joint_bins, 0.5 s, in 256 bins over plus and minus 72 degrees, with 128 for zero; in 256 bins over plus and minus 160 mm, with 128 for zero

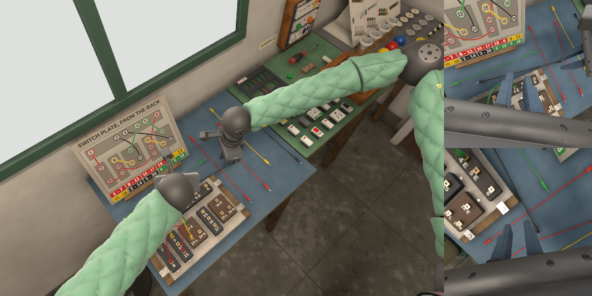R joints 114 37 -118 108 -75 62 -2, 758 -100 118, 7 15 -99, 91 -42 0, 20. L joints 128 39 -126 119 -97 41 49, 758 71 222, 48 -34 -81, -58 -82 -1, 17. Torso joints 579. Base. Camera 394 246 1028, 38 -35 -86, -66 -75 2

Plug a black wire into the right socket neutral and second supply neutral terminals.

127 116 117 116 128 154 117 47 108 114 140 87 174 153 45 40 129 128 128 128
